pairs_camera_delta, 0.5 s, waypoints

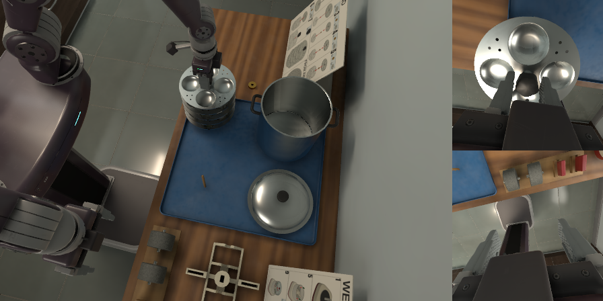R -263 185 606, 0 39 92, -24 89 -38, 94. L -59 -220 922, 0 39 92, -22 90 -38, 42. Base. Camera 971, 0 -39 -92

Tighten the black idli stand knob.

R: position x=+0 y=+0 z=+0 | L: position x=+0 y=+0 z=+0 rotation rx=+0.4 ry=-24.6 rz=-57.4 | base forward=+0 left=+0 turn_left=+0.0
